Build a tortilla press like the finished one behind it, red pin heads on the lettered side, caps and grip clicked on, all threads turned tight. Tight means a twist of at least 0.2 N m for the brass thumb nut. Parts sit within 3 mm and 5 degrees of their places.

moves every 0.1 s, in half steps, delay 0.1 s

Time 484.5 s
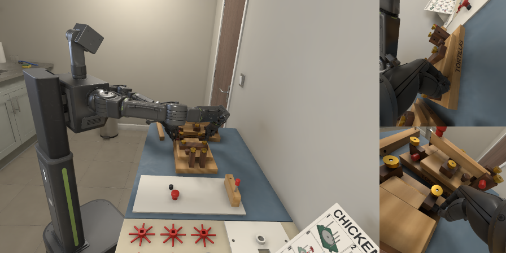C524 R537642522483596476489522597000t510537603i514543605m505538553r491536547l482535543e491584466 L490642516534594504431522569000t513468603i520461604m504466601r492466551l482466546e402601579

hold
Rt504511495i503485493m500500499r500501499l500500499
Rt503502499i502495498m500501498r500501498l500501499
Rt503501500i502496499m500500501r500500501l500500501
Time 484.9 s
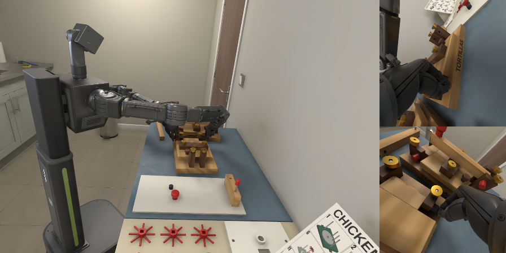C524 R537642522483596476489522597000t510537603i514543605m505538553r491536547l482535543e491584465 L490642517534594504431522569000t513468603i520461604m504467600r492466551l482466546e402601579

Rt502501499m500499503r500499503l501499502
Rm500499504r500498503l501498503
Rm500499503r500499502
Rr500499502
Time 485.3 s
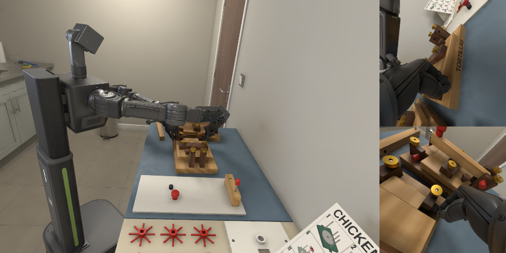C524 R537642522483596476489522597000t511535603i514543606m505537555r492536549l482534544e491584465 L490642517534594504431522569000t513468603i520461604m504467600r492466551l482466546e402601579

R486500499m500500501l500500501
R483500499m500500501 L503504503
R481500498
Lt500497499m499491506
R484500497 Li500499500
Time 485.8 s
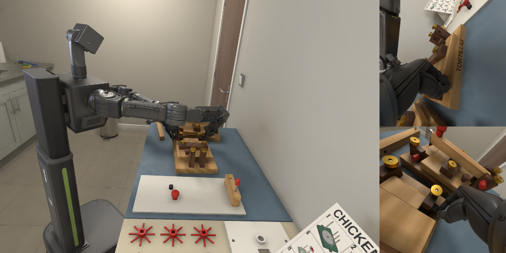C524 R536642522483596476489522597000t511534603i515543606m505537557r492535551l482534546e491584465 L491642517534594504431522569000t513468603i520461604m504468599r492466551l482466546e402601579

L503506500t500495499i499501500m500493506l500500501
Lt501488496i498504498m499496504
Lt501482493i498506497m499498503r499499498l500500499
L502506501
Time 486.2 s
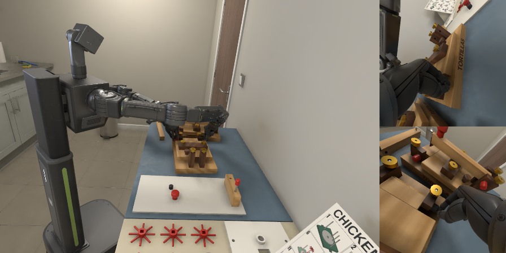C524 R536642522483596476489522597000t511534603i515543606m505537557r492535551l482534546e491584464 L491642517534594504431522569000t513467603i520461604m504469599r492466551l482466546e402601579

Ll500500498
Lt500484494r500499498
Ll500499498
R487500497 Li496507497m500498501r500499498
R484500497 Lt500484494
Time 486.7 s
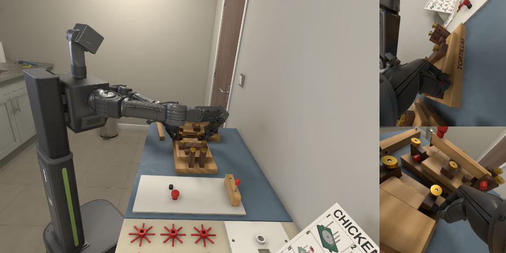C524 R536642522483596476489522597000t511534603i515543606m505537557r492535551l482534546e491584464 L491642517534594504431522569000t515465603i521460605m504469600r491464548l482466544e402601579

L503504500m500499501
R484500497 L506504499
R484500497i501495498
R483502499
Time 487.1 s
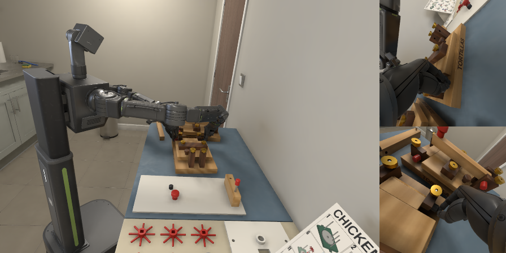C524 R535642522483596476489522597000t511535603i515544606m505537557r492535551l482534546e491584464 L491642517533594504431522569000t515464603i521460605m504469600r491464547l482465543e402601579

hold
Rt501503500
hold
hold
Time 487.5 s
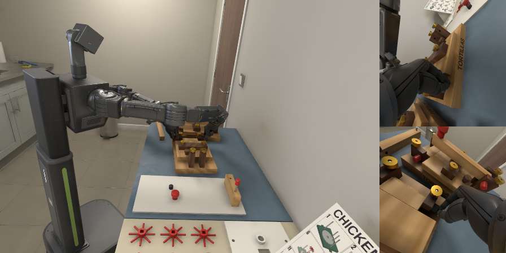C524 R535641522483596476489522597000t511535603i514544606m505537557r492535551l482534546e491584463 L491642517533594504431522569000t515464603i521460605m504469600r491464547l482465543e403601578

Rt502505498i502491497
Rt503511496i503485494
R493502499t503517494i504479491m500500498r500501499l500501499 L497504500
R507502501t503516494r500501498l500501498 L483502499
R522494502m500500498 L474494497
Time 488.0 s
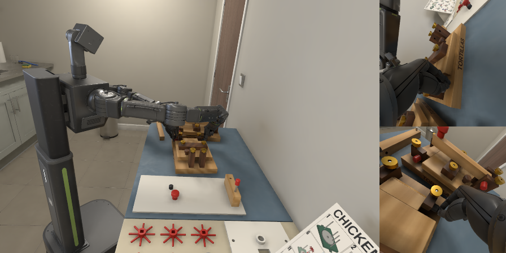C524 R535642522483596476489522597000t510537603i514543606m505537556r492535550l482534545e491584464 L491642517534594504431522569000t515464603i521459605m504469600r491464547l482465543e402601578

R532474503m500501498r500501498 L470474496
R530458504t505511496i502488495e501484555 L473458496m500498501e496492512
R520454504t505507498i501493497m500500501r500499500l501500500e500474544 L478456498e496478515
R509464502r500499502l501499501e499474533 L486468499e499480507
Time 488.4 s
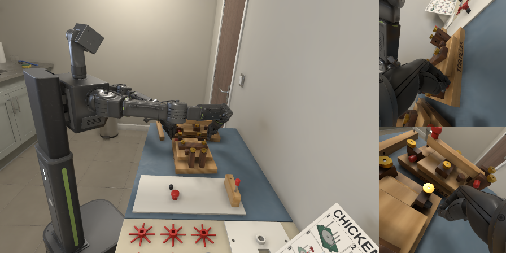C524 R540638523482595476488522597000t509537603i515541605m505538554r492536548l482535544e492584470 L487638516534594504431522569000t513460602i521459605m504468600r491464547l482465543e401601581

R503478500t505516494i502483492r500499501 L491482498e502482504
Rt505518493i503481491m500500499r500500499l500501500 Li496508496
Rt505515494i503484493m500500498l500501499
Rt505503499i501496499m500500498r500501498l500500498 L497498500t501496499i498505498m501495503r500499498l500499499
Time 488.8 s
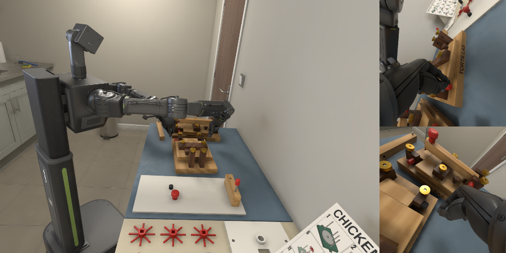C524 R542635523482595476488522597000t507540603i515538604m505537555r492535549l482535544e492580473 L486635516534594504431522569000t513460602i520458605m504468600r491464547l482465543e401598582

Rt505496502i500505502m500500501r500500501l500499501 Lt500502501i500503499m501492504r500500499l500500499
Rm500499504r500499504l500499503 Lt499503500r500501501l500501501
Rt504497501m500499506r500499505l500499505 Li500504499m500493504r500501503l501501502
Rt504500500i500501500m500500505r500499504 Li499503499r500501503l501501503
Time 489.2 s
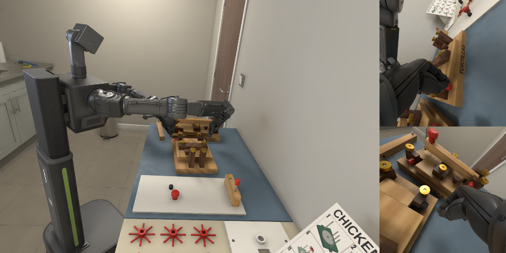C524 R541635523482595476488522597000t508537604i516541605m505536556r492535550l482534546e492580473 L486635516534594504431522569000t514461602i521456606m504466601r492464547l481465543e401598583

Rm500500503r500499503 Li499503499r500501503
Lm500495503
Rt504499500i500504501m500500501l501500501 Ll500500501
Rm500500501r500500501
Rt503499500m500500502 Li500501500
Rt503501500i500503501m500500501 Lt498501500
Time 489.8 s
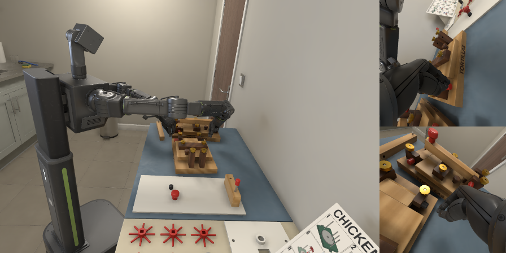C524 R542635523482595476488522597000t508536603i516539604m505536561r492534555l482533549e492580473 L486635516534594504431522569000t513462602i521458606m504465602r492465551l482466546e401598583

Ri500502501
Rm500500499
Rt503501500r500500499
Rt503502499i501499499m500500498l500500499 Lt499502500
Rm500500498r500500498l500500498
R496488499i501500500m500500498r500500498 L497494500m499495503
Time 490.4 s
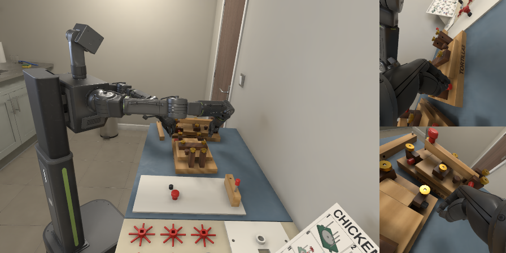C524 R542635523482595476488522597000t508538602i517540604m505536560r492534554l482533549e492580473 L486635516534594504431522569000t514462602i521457606m504465602r492465551l482466546e401598583

R494472501m500500498l500500498e501480511 L497486500
R494456501r500501498e497462513 L497478500
R494444501e496450517 L496478499
R496444499e494450521 L496482499m500496502
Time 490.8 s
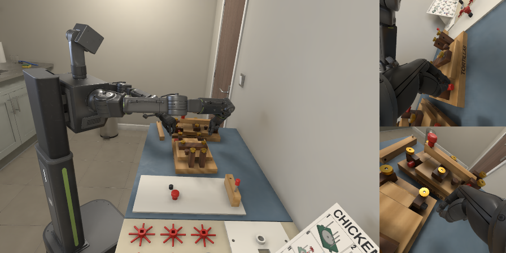C524 R541631523482595476488522597000t508538602i517540605m505536558r492534552l482533546e491577473 L486633516534594504431522569000t513463602i521457606m504463603r492465551l482466546e401597583

R497454497m500500499e495462519
R497468497e496472520
Re499488514
hold
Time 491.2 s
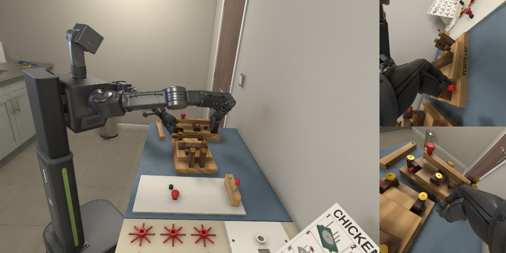C524 R541624523482595476488522597000t508538602i517540605m505536557r492534551l482533546e490570475 L486632516534594504431522569000t513463602i521457606m504462604r492465551l482466546e401596583

Li499502499m500498501
hold
hold
hold
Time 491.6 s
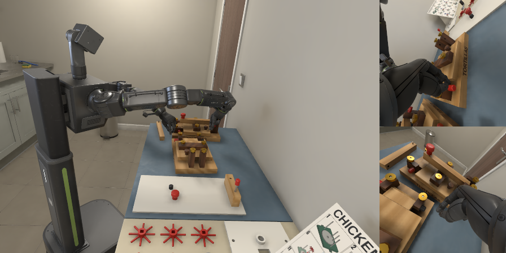C524 R542623523482595476488522597000t508538602i517540605m505536557r492534551l482533546e490569476 L486632516534594504431522569000t513463602i521458605m504462604r492465551l482466546e401596583

hold
hold
hold
R494498498
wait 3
Lt498500500
Li499502499 B499497494
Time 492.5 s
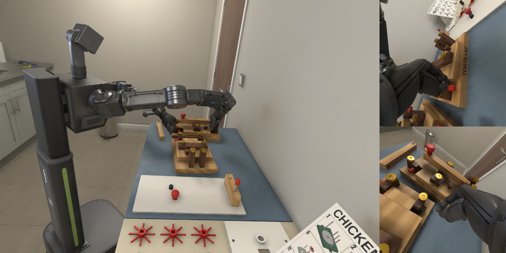C524 R541623523482595476488522597000t508538602i517540605m505536557r492534551l482533546e490568475 L486632516534594504431522569000t513463602i521458605m504462604r492465551l482466546e401596583

B497492481
B495487466
B492482452
B490477440
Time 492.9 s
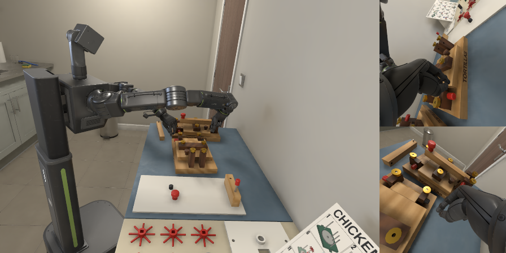C524 R544623512481595476493523597000t508538602i517540605m505536557r492534551l482533546e490568466 L488632508534594502434522572000t513463602i520458605m504461604r492465551l482466546e407596578

B488473431
Li499503500 B487471426
B487471424
Ri500499500 Lt499501500 B487472425
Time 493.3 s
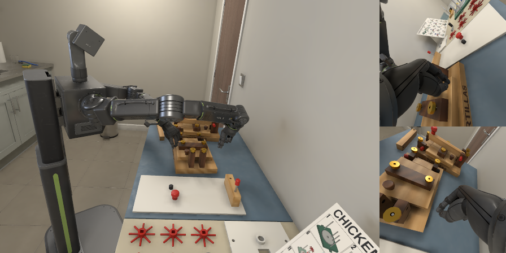C524 R548623466477595481511522597000t508538602i517540605m505536557r492534551l482533546e487568432 L493632473534594496449522583000t513463602i520457605m504461604r492465551l482466546e426596558

B488474430
B489476438
B492480448
R496498505 B494485460
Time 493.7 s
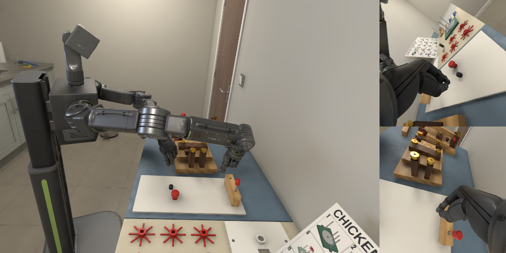C524 R543623418474595486531522593000t508538602i518540605m505536557r492534551l482533546e476568397 L490632436532594489467522592000t513463602i520458606m504461604r492465551l482466546e442596533

B496491475
hold
hold
hold
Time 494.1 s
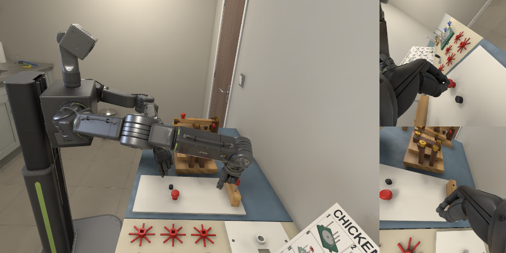C524 R538623399472595488538522590000t508538602i518540605m505536557r492534551l482533546e470568385 L487632422531594487475522594000t513463602i520458606m504461604r492465551l482466546e447596522

hold
hold
hold
hold
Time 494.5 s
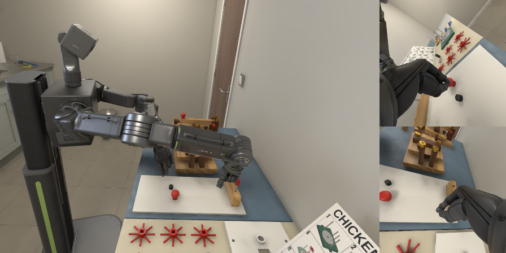C524 R538623400473595488538522590000t508538602i518540605m505536557r492534551l482533546e470569385 L487632423531594487475522594000t513463602i520458606m504461604r492465551l482466546e447596522

hold
hold
Lt499501500
L497498500
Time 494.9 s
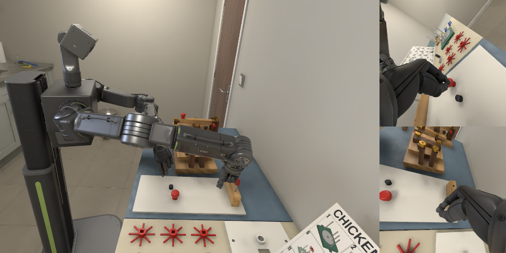C524 R538623400473595488538522590000t508538602i518540605m505536557r492534551l482533546e470569385 L487632422531594487475522594000t513464602i520458605m504461604r492465551l482466546e447596522

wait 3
Rt502496501i499507502m500500504
Rt500482504i500524504m499500519r500500501
Rt501463503i504537502m499522541r500500502l500500501
Rt502458500i504540497m500543541r499500503
Rt503468497i503527496m501551526l500499502
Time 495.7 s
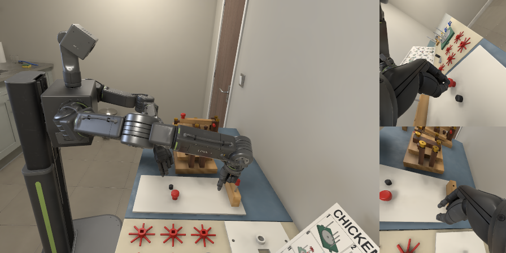C524 R538623400472595488538522590016t509521606i518561609m504538579r492534552l482533546e470569385 L487632422531594487475522594000t513464602i520458605m504461604r492465551l482466546e447596522

Rr500500502l500499502
Rt501493498i500509497m500516500l500500501
Rl500500501
Rm500502500l500500501
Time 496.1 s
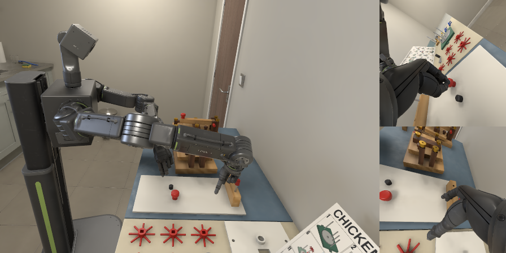C524 R538623400472595488538522590081t512490603i521584606m505588606r492534555l482532549e470569385 L487632422531594487475522594000t513464602i520458605m504461604r492465551l482466546e447596522

Rt501500500i500504499
hold
R495496506t501509502i500498500m500497500 L498496506
R492484522503504497500t500510502i500494501m500491500 L505488525500500503500
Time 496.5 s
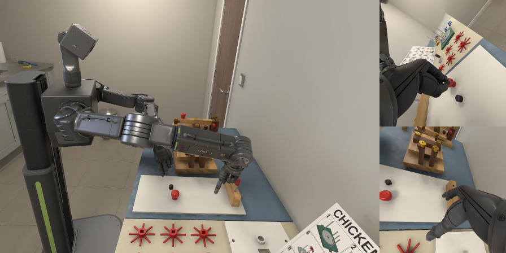C524 R538623400472595488538522590081t512489603i520589605m505590605r492534555l482532550e470569385 L487632422531594487475522594000t513464602i520458605m504461604r492465551l482466546e447596522

R492470545502508494500t500509501i500494501m500490500e488488483 L514476553502498504500
R491450578504514488500i500495500m500495500e482482472 L526462591502496510500m499498501
R488438609506518487500t500501500i500498500m500501500e479486472 L536456623505496512500e493460585
R486438634510522482500t500505501i500498500m500497500e482488478 L546460649506496515500e485454594
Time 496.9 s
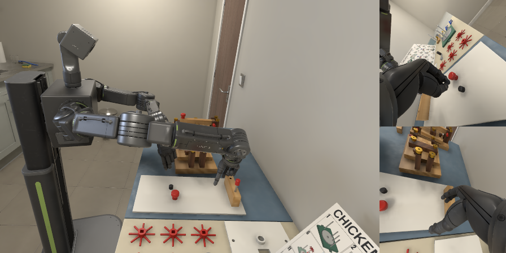C524 R538619408475596490543520588068t513500605i520580606m505581605r492534555l482532550e468566382 L490628432528595488473520594000t513464602i520458605m503461604r492465551l482466546e447594528

R485448648509526479500t500501500i500498500m500498500e489488488 L550470660506496518500m500498501e480462594
R484468655511526478500t500505500m500497500e497492500 L554482665506494518500e475482588
R483482659511528478500t500511500i499494501m500495500r500500498l501501498 L552490667506494518500e472498578
R484492662512528479500t500498500i500500499m501500500r500499501l501500501 L552496667506494518500e475504565
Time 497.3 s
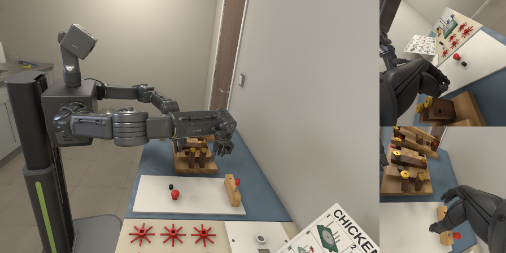C524 R537611432486599497557511582062t513503605i520578606m505579605r492534555l482532549e465564379 L499623457520598492469514594000t512464602i520459605m503460605r492465551l482466546e444587544

R482496664513528477500i500501500m500501500 L554500668506494518500
R482500664513528477500e525480561 L554504668506494518500m501500500
R482500664513528477500i500501500e529478575 L551508665506494518500t500499500
R484508662512528479500e533484589 L549520659507494516500
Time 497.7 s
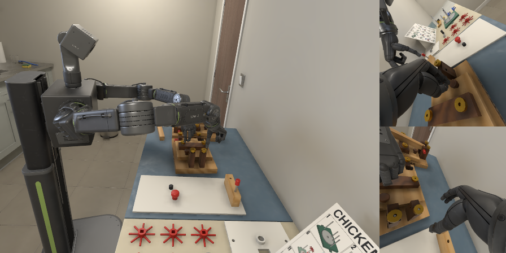C524 R536611459498600504570498572065t513501605i520578606m505578605r492533556l483532550e468559386 L508624485510599496464508593000t512464602i520459605m504459605r492465551l482466546e440588554

R482518661512526479500e536492602 L544536645507496516500
R483530654511524480500e535504609 L536552614505496512500t500499500m500501499
R485540638511522480500 L524562581
R489554605507518485500 L512556546505498504500m500501500
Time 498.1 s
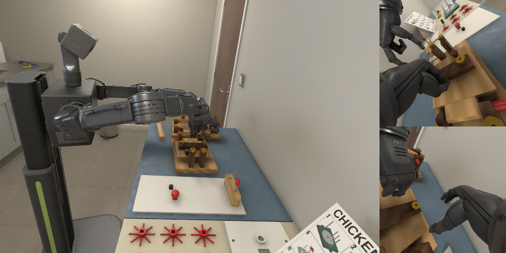C524 R534613485510599509579486560065t513501605i520578605m505578605r492533556l483532550e473557400 L516630508501600498462502592000t513464602i520459605m504460604r492465551l482466546e439590556

R491560571506512489500 L504544521t500499500
R494554536502508494500
R496540515
R496522505 L497502497
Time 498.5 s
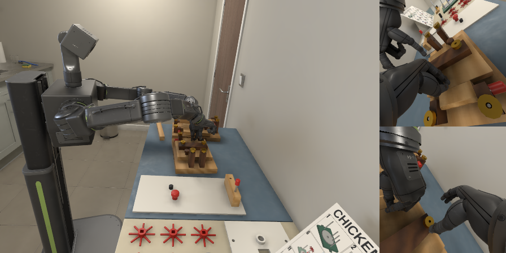C524 R533622497517598511582480554065t513500605i520578605m505578605r492533556l483532550e477561412 L517637512500600500461500592000t513464602i520459605m504460605r492465551l482466546e439593555

hold
Lm500501499
R498500499
hold
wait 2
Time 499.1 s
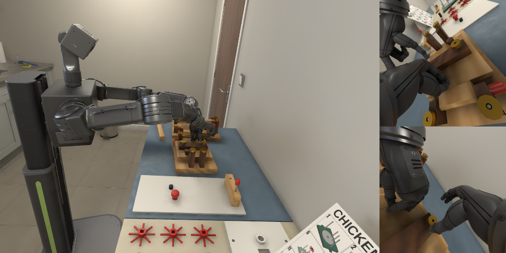C524 R534625497517598511582480554065t513500605i520578605m505578605r492533556l483532550e478563413 L517637512500600500461500592000t513464602i520459605m504460605r492465551l482466546e439594555

hold
R500500497 L497498497
hold
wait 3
L496502499
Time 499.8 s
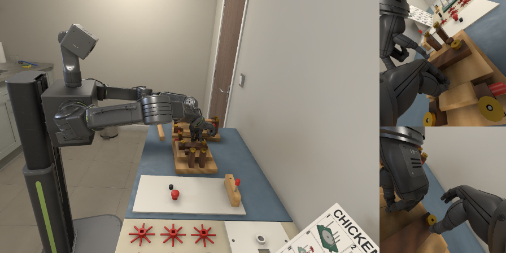C524 R534625497517598511582480554065t513500605i520578605m505578605r492533556l483532550e478563413 L517637511500600500461500592000t513464602i520459605m504460605r492465551l482466546e439594555

L496508499
L496514499
L497516500
L497518500
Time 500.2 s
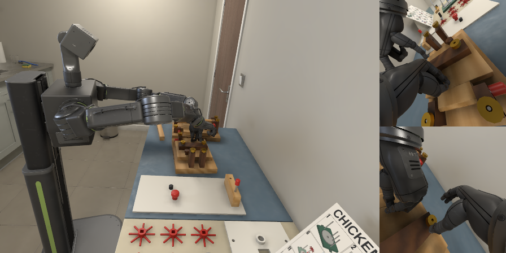C524 R534625497517598511582480554065t513500605i520578605m505578605r492533556l483532550e478563413 L517638511500600500461500592000t513464602i520459605m504460605r492465551l482466546e439594555

L497522500500500500500
L497522503
L497524503
hold
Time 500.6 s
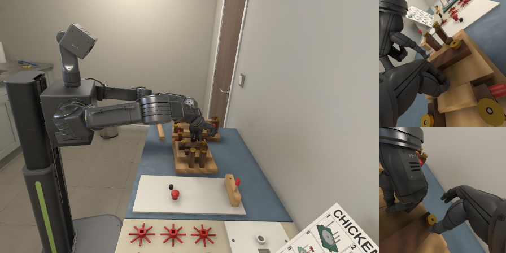C524 R533624496517598511582479554065t513500605i520578605m505578605r492533556l483532550e478563413 L517638511501600499461501592000t512465603i519461604m504460604r492465551l482466546e439595554

Lt501492497i500502499m500503498
Lt502485495i499505498m500506497r500500499l500500499
Lt502484494r500499498l500500498
Li498505498m500506497
Lr500499498l500499498
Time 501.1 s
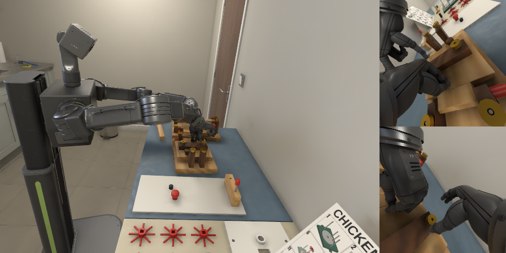C524 R534625496517598511582480554065t513500605i520578605m505578605r492533556l483532550e478563414 L517638511501600499461501592000t512462602i520462604m504461604r492465550l482466545e439595554

Lt503486495
R500506503 L496524505
R502516504501500498500 L496526505r500499499
R502524504
R503526505
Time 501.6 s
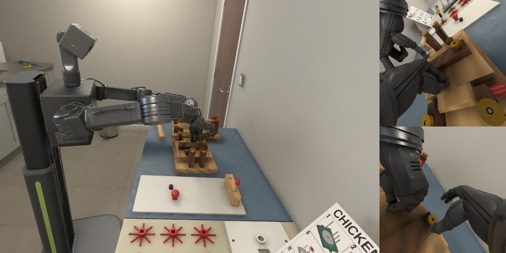C524 R533625497517598511582479554065t513500605i520578605m505578605r492533556l483532550e478564414 L517638511501600499461501592000t512461603i519462604m504460604r492464548l481465543e439595554

R505518525
R510510544e504506549
R521504553
R534500543
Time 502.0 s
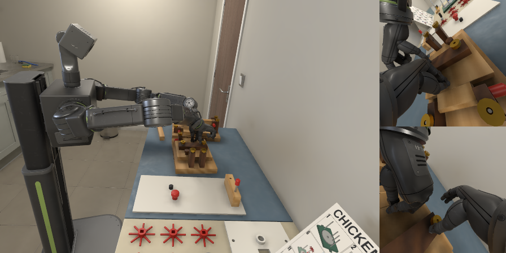C524 R534629500518598512582479554066t513500605i520578605m505578605r492533556l483532550e479566417 L517638511501600500461501592000t512461603i519462604m504460604r492463547l481465543e439595554

R545500521
R547500497t499502500
R536500472
R520500457t498501499
